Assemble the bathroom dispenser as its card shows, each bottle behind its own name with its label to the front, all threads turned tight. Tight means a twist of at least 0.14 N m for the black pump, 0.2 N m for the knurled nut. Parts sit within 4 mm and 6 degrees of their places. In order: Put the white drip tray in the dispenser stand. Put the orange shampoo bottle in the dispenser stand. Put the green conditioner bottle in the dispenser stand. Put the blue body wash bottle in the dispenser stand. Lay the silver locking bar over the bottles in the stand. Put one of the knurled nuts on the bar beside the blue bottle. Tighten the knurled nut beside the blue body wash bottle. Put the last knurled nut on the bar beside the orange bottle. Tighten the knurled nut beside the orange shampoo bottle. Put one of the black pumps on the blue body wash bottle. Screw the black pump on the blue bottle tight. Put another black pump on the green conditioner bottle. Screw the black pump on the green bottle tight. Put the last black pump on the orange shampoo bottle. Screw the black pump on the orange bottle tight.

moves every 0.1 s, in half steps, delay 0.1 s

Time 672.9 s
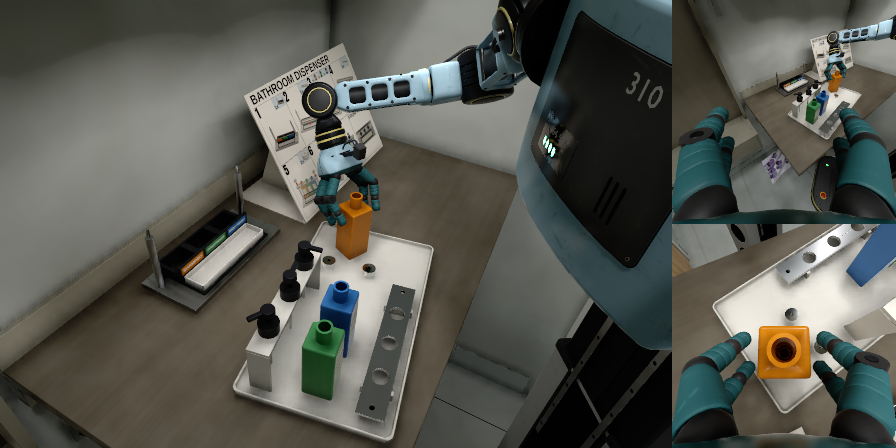C539 R515636427533583455420500440063t519460631i519540631m481540631r481460631e571574450 L510567261457536583590508543112t519566631i519434631m481434631r481566631e597584236

Rt500511500i500489500m500488500r500511500
Rt500505499i500493499m500493499r500507499
Rt500509498i500484497m500485497r500516497
Rt500515496i500475493m500475493r500524493
Rt500516496i500475493r500525493
Rt500515496r500524493
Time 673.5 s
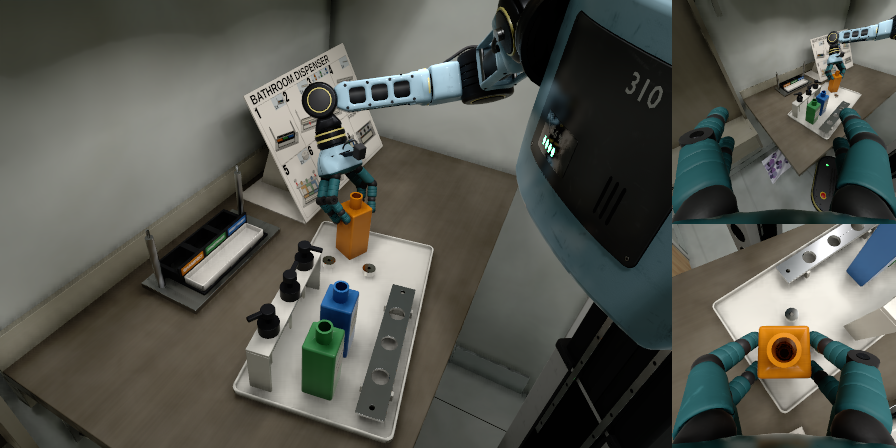C539 R515636427533583455420500440044t519470631i519531631m481530631r481470631e571574450 L510567261457536583590508543112t519566631i519434631m481434631r481566631e597584236

Rm500476493
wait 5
R503498500
hold
hold
R501496499
R501486499
R500472500500502500500e501480514
R491450497500508500500e498468523
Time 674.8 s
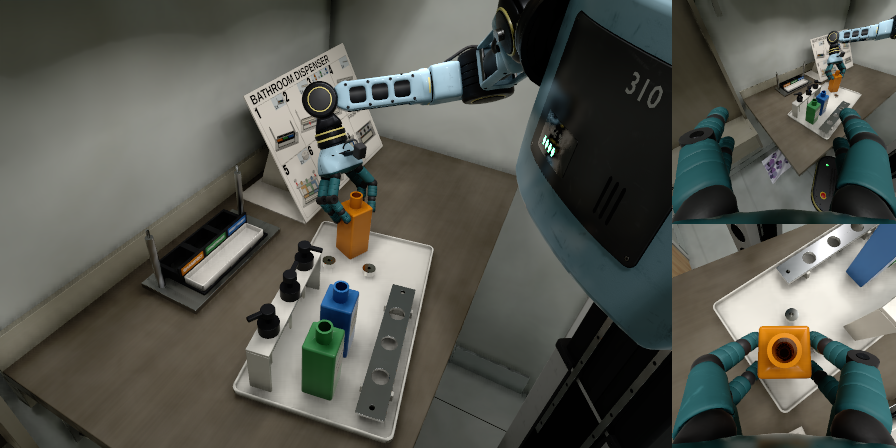C539 R515635427533583455420500440044t519470631i519531631m481531631r481470631e571573451 L510567261457536583590508543112t519566631i519434631m481434631r481566631e597584236

R476432494500514500500e491468522
R441432484499524499500
R406440475499536499500
R377454468497546500500
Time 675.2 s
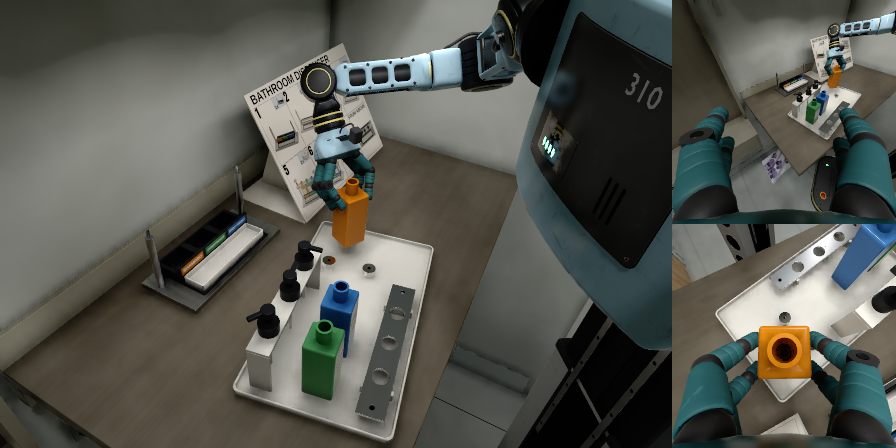C539 R511626426530583454416500446044t519470631i519531631m481531631r481470631e570569454 L510567261457536583590508543112t519566631i519434631m481434631r481566631e597585236

R363464466499554501500
R357470466499560501500
R356474464500564503500
R356476462500566503500
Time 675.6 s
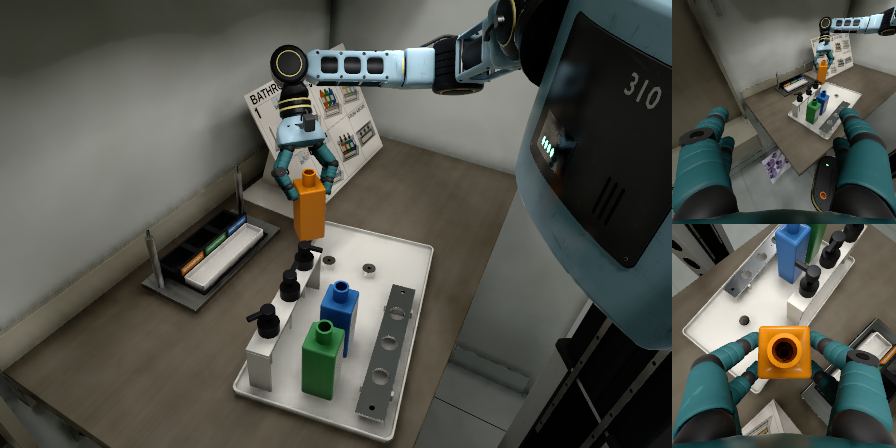C539 R490620421517583447404501471044t519470631i519531631m481531631r481470631e557572452 L510567261457536583590508543112t519566631i519434631m481434631r481566631e597584236

R356476462500566503500
R354478460500566503500
R354478460500564503500
R357482460500560503500
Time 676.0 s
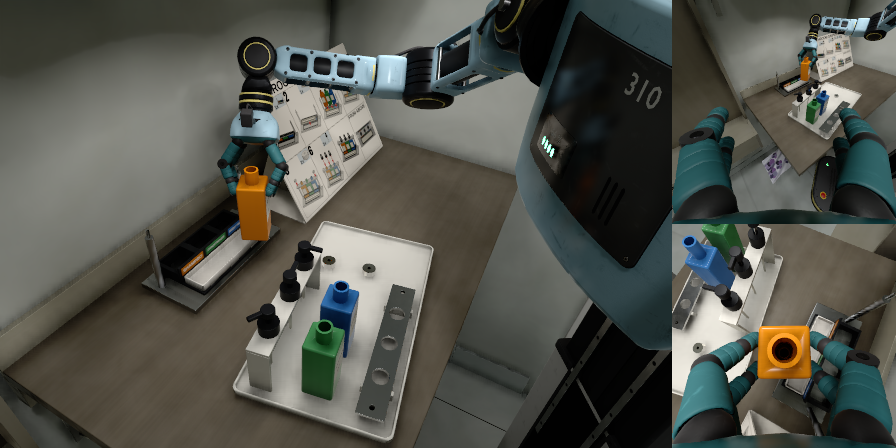C539 R466616415497583444400501507044t519470631i519531631m481531631r481470631e544575445 L510567261457536583590508543112t519566631i519434631m481434631r481566631e597584236

R361488461500556503500
R380504465500546503500
R403520473503536503500
R437532483503524503500
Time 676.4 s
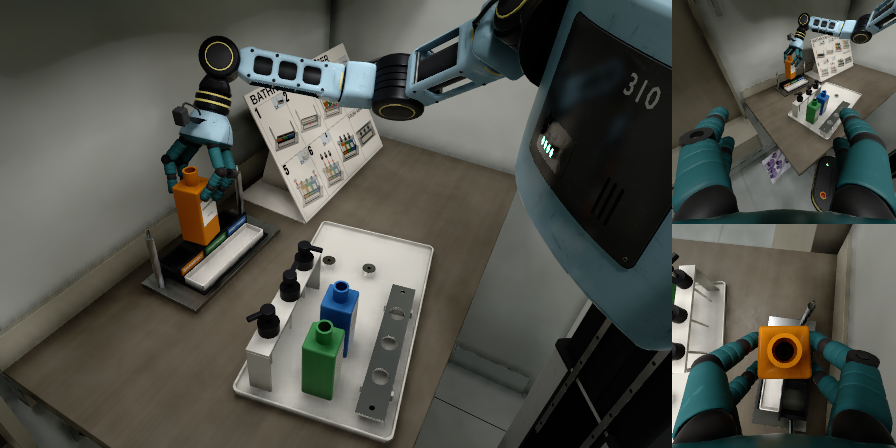C539 R443615409480583447407502537044t519470631i519531631m481531631r481470631e530576436 L510567261457536583590508543112t519566631i519434631m481434631r481566631e597585236

R466534490503516503500
R487526496
hold
hold
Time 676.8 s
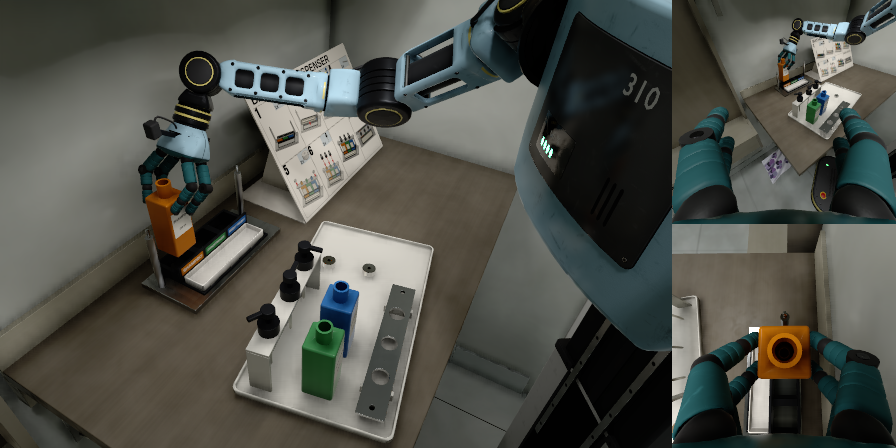C539 R434620407474583450412501547044t519470631i519531631m481531631r481470631e525577431 L510567261457536583590508543112t519566631i519434631m481434631r481566631e597585236

hold
R501500499
hold
R503502500
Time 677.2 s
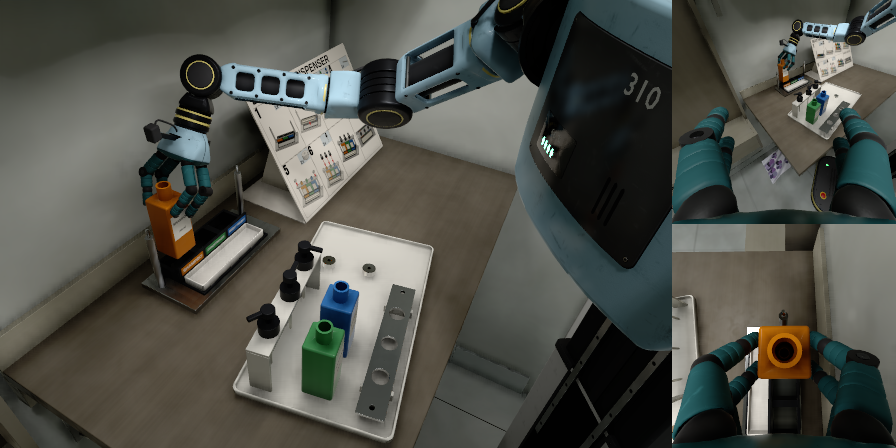C539 R434620407474583451412500547044t519470631i519531631m481531631r481470631e525577431 L510567261457536583590508543112t519566631i519434631m481434631r481566631e597585236

R504506501
R504510501500502503500
R504512501
R503512500
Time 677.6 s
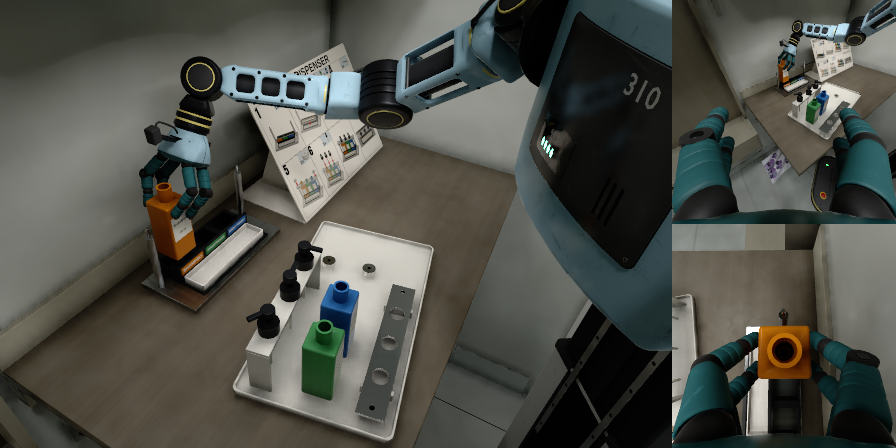C539 R434621407473583451412500548044t519470631i519531631m481531631r481470631e525577431 L510567261457536583590508543112t519566631i519434631m481434631r481566631e597585236

R503512500500500500500
R503512500
R503512500
R503512500
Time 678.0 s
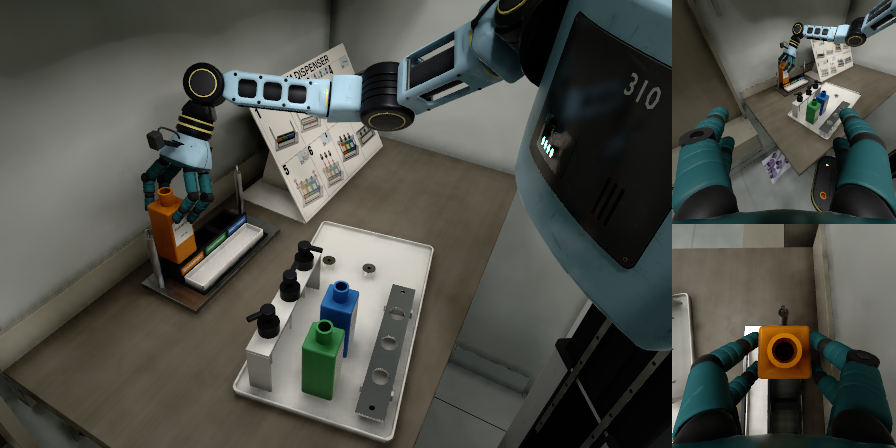C539 R434624407473583451412499548044t519470631i519531631m481531631r481470631e526578431 L510567261457536583590508543112t519566631i519434631m481434631r481566631e597585236

R503514500
R503514500
R503514500
R501512501
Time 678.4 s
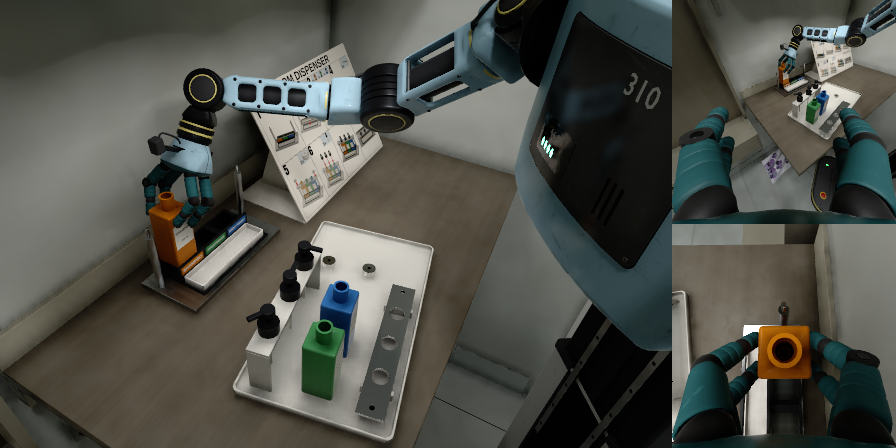C539 R434626407473583451412499548044t519470631i519531631m481531631r481470631e526578430 L510567261457536583590508543112t519566631i519434631m481434631r481566631e597585236

R501512501
R501512501
R503514500
R503514500
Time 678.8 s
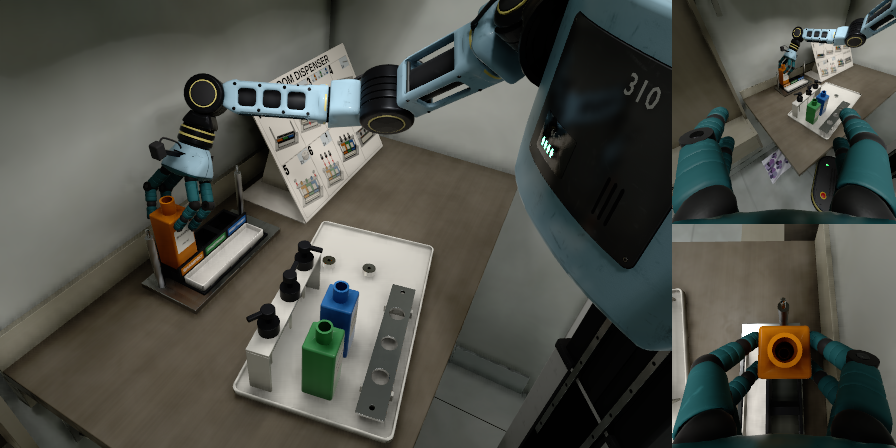C539 R434628407473583451412499548044t519470631i519531631m481531631r481470631e526579429 L510567261457536583590508543112t519566631i519434631m481434631r481566631e597585236

R503514500
R503512500
R503512500
R503512500
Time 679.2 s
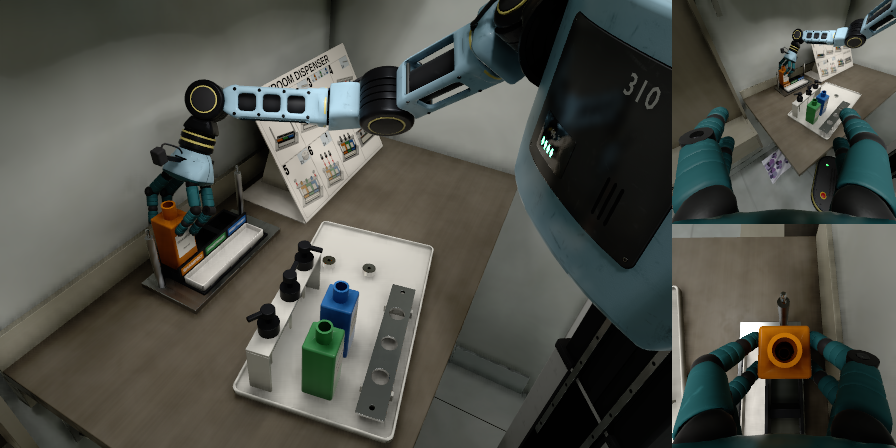C539 R434631407473583451412499548044t519470631i519531631m481531631r481470631e525579429 L510567261457536583590508543112t519566631i519434631m481434631r481566631e597585236

R501514499t500514497i500475492m500475492
R501514499
R503514500
R503510500
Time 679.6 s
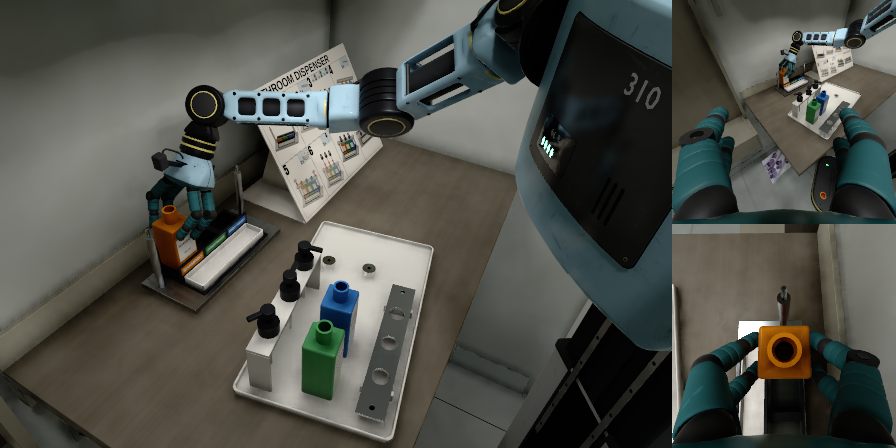C539 R434633407473583451412499548044t519470631i519530631m481530631r481470631e525579428 L510567261457536583590508543112t519566631i519434631m481434631r481566631e597585236

R503498500
hold
hold
hold
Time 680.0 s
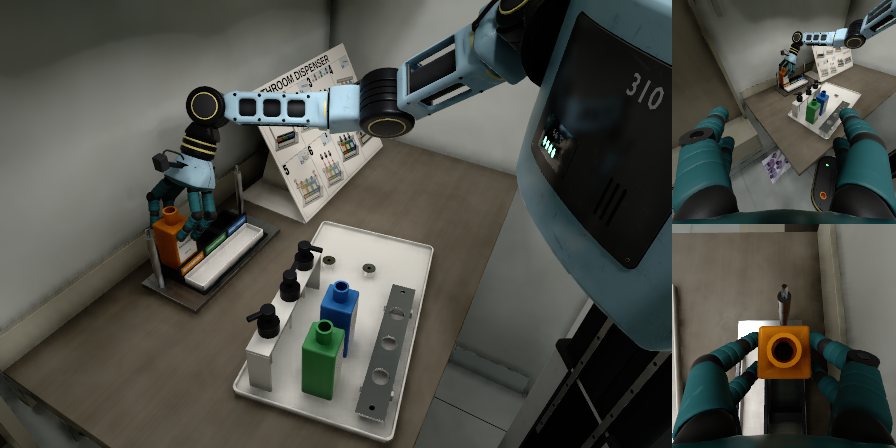C539 R434633407473583451412499548044t519470631i519530631m481530631r481470631e525579428 L510567261457536583590508543112t519566631i519434631m481434631r481566631e597585236

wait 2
Rt500513497i500476493m500477493r500523493
Rt500506499i500488498m500489498r500511498
Rt500499500i500501500m500501500r500499500
Rt500498500i500503500m500502500r500498500
Rt500496500i500504500m500504500r500496500
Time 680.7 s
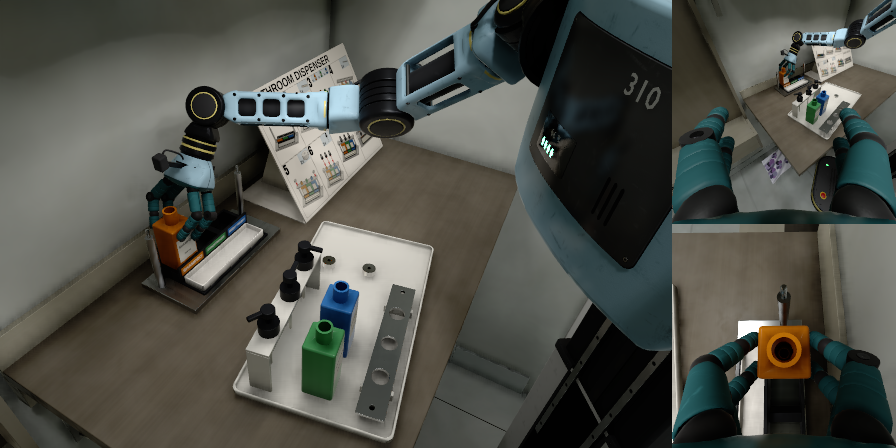C539 R434633407473583451412499548047t519469631i519532631m481532631r481469631e525580428 L510567261457536583590508543112t519566631i519434631m481434631r481566631e597585236

Rt500494500i500505500m500505500r500494500
Rm500505500
Rt500497500m500503500r500497500
Ri500501500
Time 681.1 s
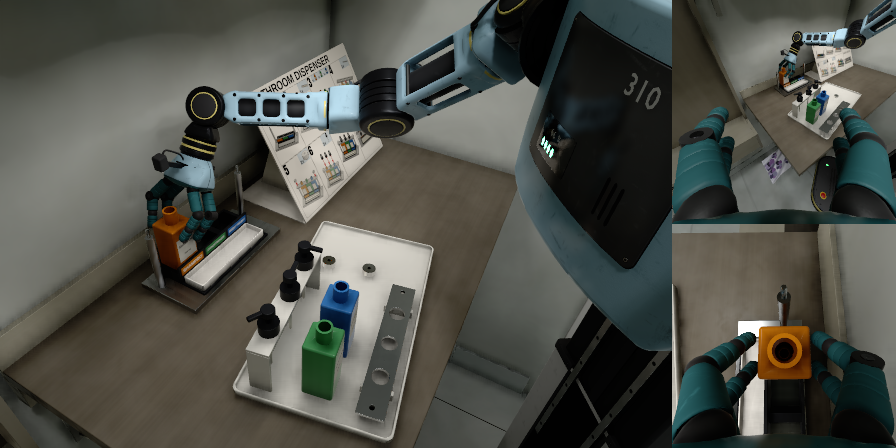C539 R434633407473583451412499548058t519463631i519537631m481537631r481463631e525580428 L510567261457536583590508543112t519566631i519434631m481434631r481566631e597585236

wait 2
R501486501
R501472501t500495500i500505500m500505500r500495500
R503448500503504506500
R508430494510510512500
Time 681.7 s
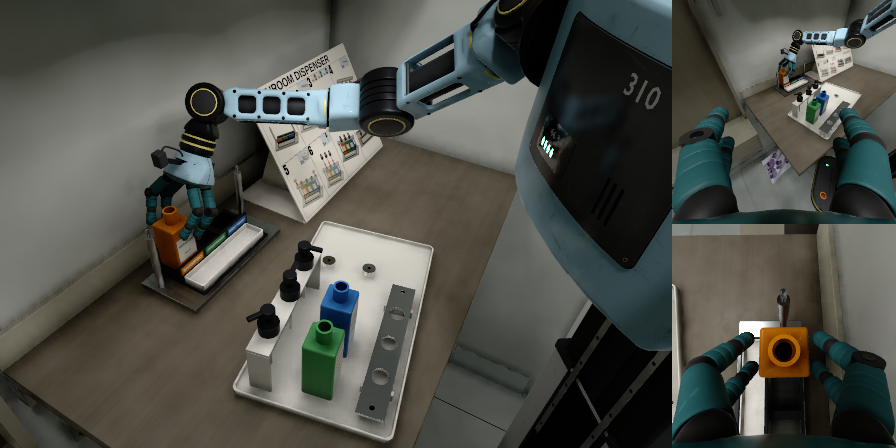C539 R434631407473583451412499548062t519460631i519539631m481539631r481461631e525579428 L510567261457536583590508543112t519566631i519434631m481434631r481566631e597585236

R526422478522520529500
R551422457533530541500
R579438426536534552500
R600454401532534557500
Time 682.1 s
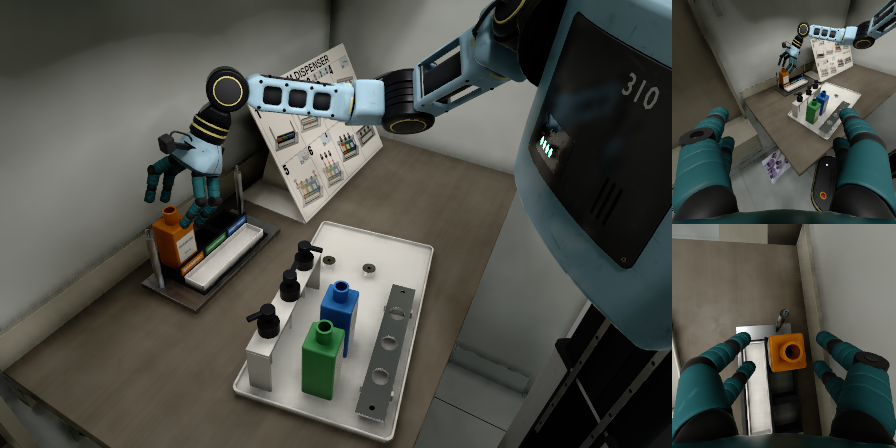C539 R438620404455583468421478557067t519458631i519542631m481542631r481459631e535581435 L510567261457536583590508543112t519566631i519434631m481434631r481566631e597585236

R609470385523526554500
R609478383514518546500
R609484385504508534500
R609490391497498521500
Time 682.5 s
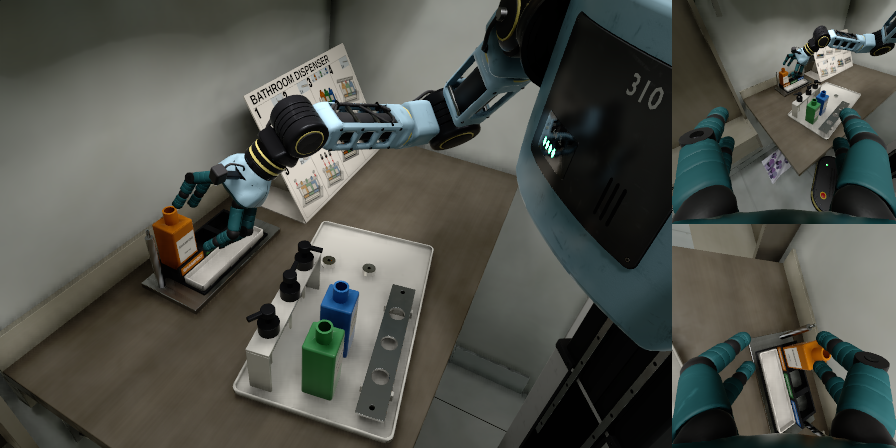C539 R455615387430570487439450562068t519458631i519542631m481542631r481458631e555588436 L510567260457536583590508543112t519566631i519434631m481434631r481566631e597584236

R614496398489486506500
R615504402481476491500
R615516408476464475500
R616526414476458461500
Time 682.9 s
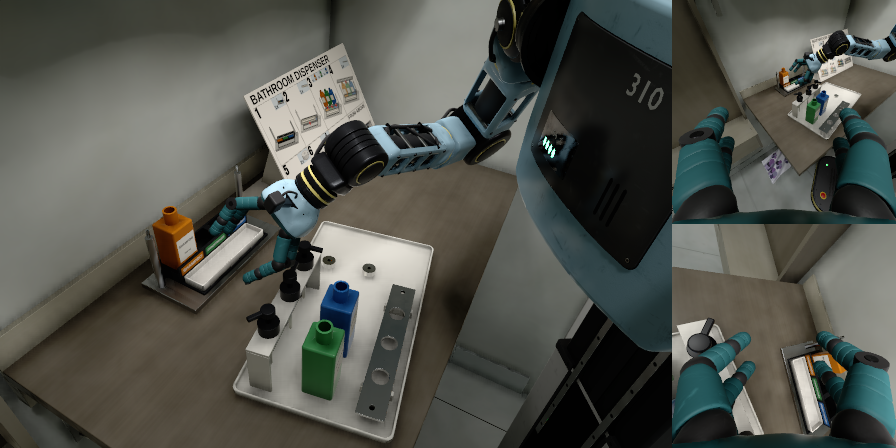C539 R473614370429567478436452560068t519458631i519542631m481542631r481458631e567592432 L510567260457536583590508543112t519566631i519434631m481434631r481566631e597584236

R621530435478452453500
R626528456482452445500
R618530473487454447500e485458552
R600532481490460452500
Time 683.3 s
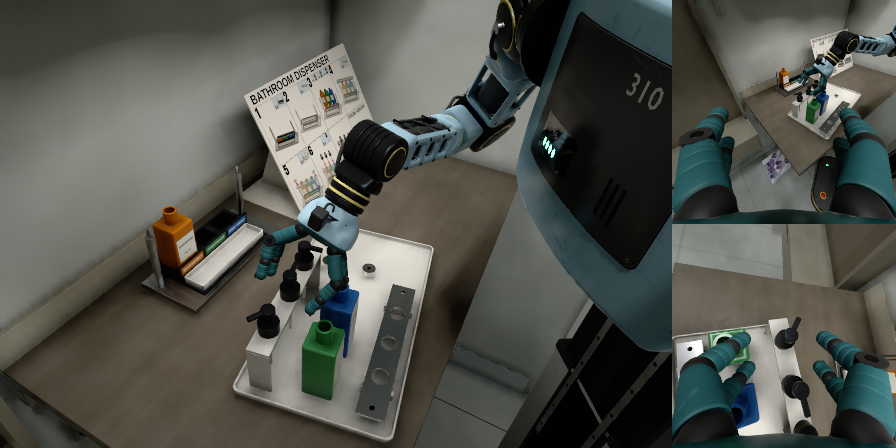C539 R492619358456578455414477546068t519458631i519542631m481542631r481458631e569588437 L510567260457536583590508543112t519566631i519434631m481434631r481566631e597584236

R567534483493470461500
R538532483496478472500
R517524488498486482500
hold
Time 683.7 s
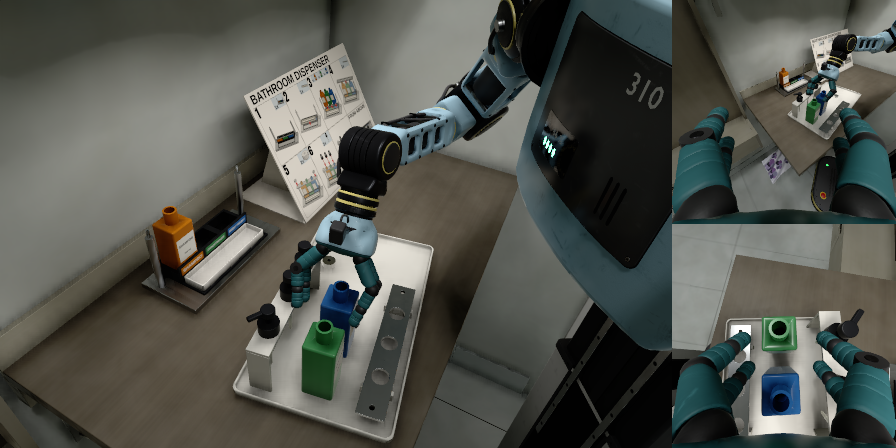C539 R504624355480582447405497531068t519458631i519542631m481542631r481458631e566585441 L510567261457536583590508543112t519566631i519434631m481434631r481566631e597584236

hold
hold
hold
hold
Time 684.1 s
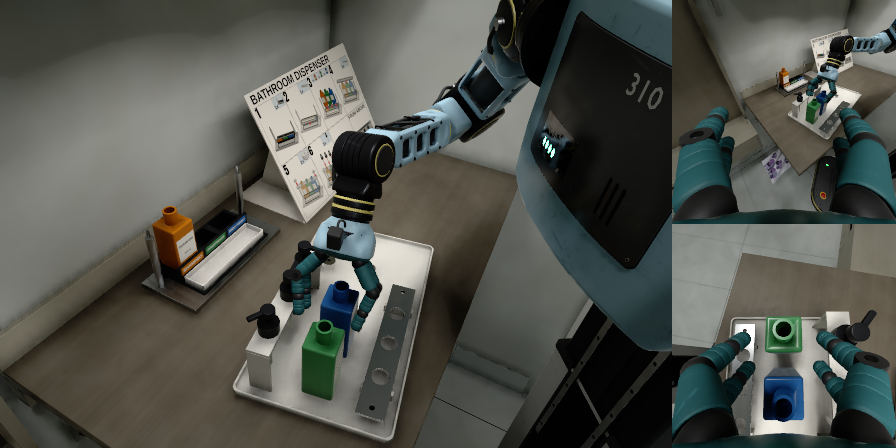C539 R504625355484583446404500529068t519458631i519542631m481542631r481458631e565586440 L510567260457536583590508543112t519566631i519434631m481434631r481566631e597584236

hold
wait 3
R498512496
R498524487
R493538478500502500500
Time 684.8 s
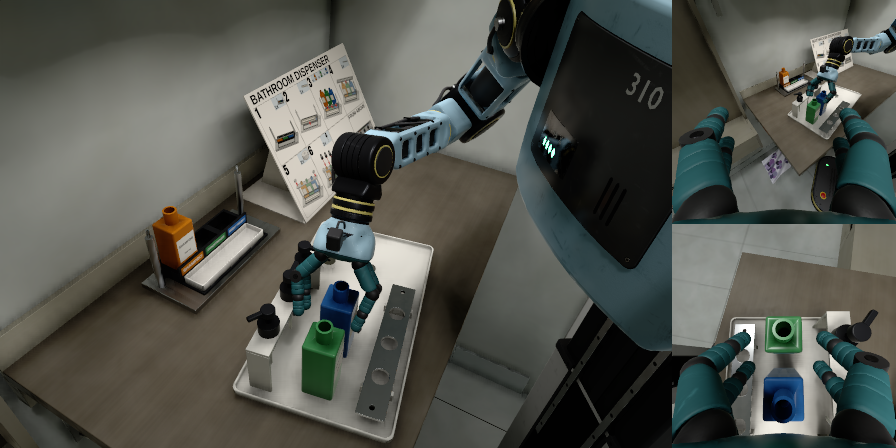C539 R504626354484583446404500529068t519458631i519542631m481542631r481458631e565586440 L510567261457536583590508543112t519566631i519434631m481434631r481566631e597584236

R493544472
R492544471
R493540475
R498526485
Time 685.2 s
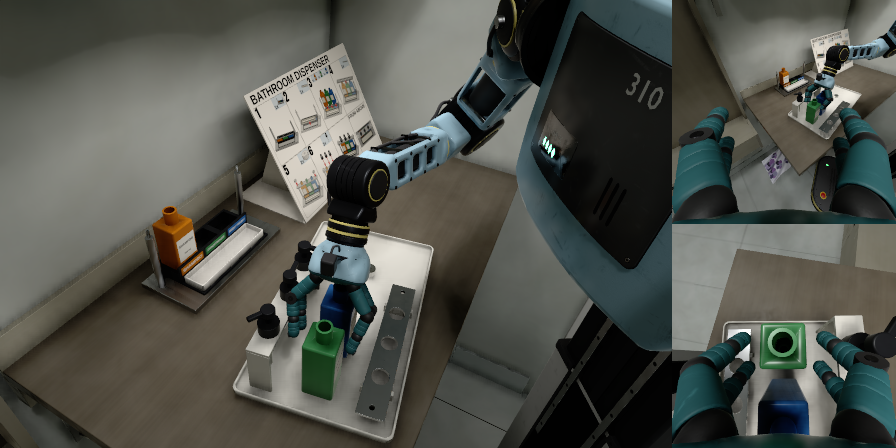C539 R502633350483583447405500530068t519458631i519542631m481542631r481458631e564590435 L510567260457536583590508543112t519566631i519434631m481434631r481566631e597584236

hold
R501504499
Rt500506500i500494500m500494500r500506500
Rt500512500i500488500m500488500r500512500
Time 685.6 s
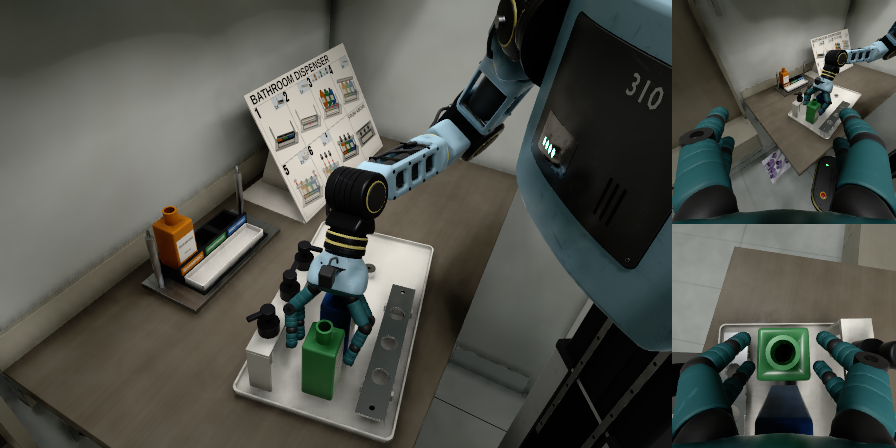C539 R502636348483583446405500530067t519458631i519542631m481542631r481458631e564591433 L510567260457536583590508543112t519566631i519434631m481434631r481566631e597584236

Rt500512500i500488500m500488500r500512500
Ri500492500m500492500r500508500
Rt500504499i500493499m500493499r500507499
Rt500510498i500484497m500484497r500515497
Rt500516496i500475493m500475493r500524493
Ri500475493r500524493
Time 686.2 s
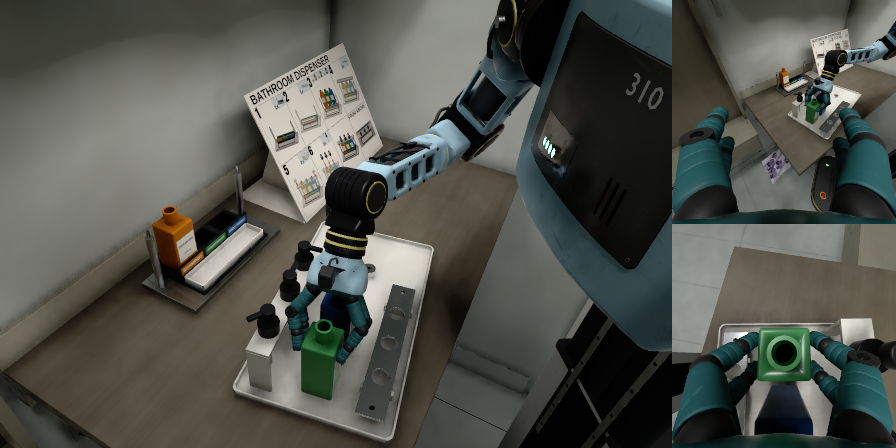C539 R502636348483583447405500530045t519470631i519531631m481531631r481469631e564591433 L510567260457536583590508543112t519566631i519434631m481434631r481566631e597584236

Rr500524493
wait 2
R501484501
R501466501
R497438503
R492412503500502500500
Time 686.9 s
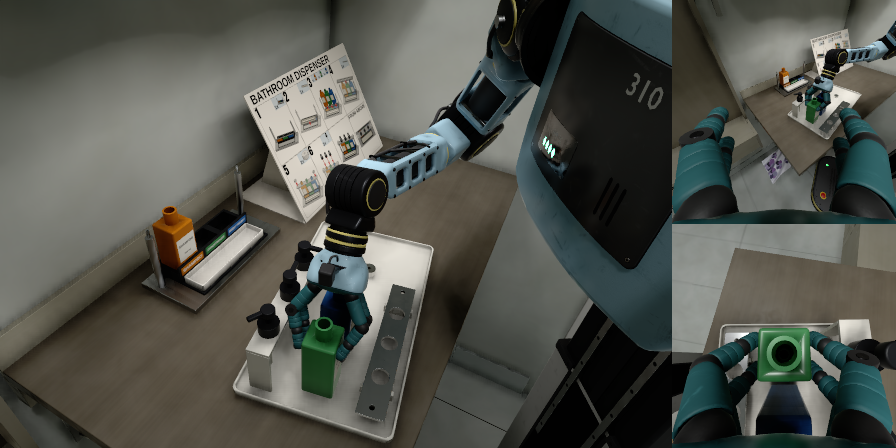C539 R502634348483583447405500530044t519470630i519530631m481530631r481470631e564591433 L510567260457536583590508543112t519566631i519434631m481434631r481566631e597584236

R479384508500504500500
R469364512500504500500
R459354527500506500500
R449360546500506500500
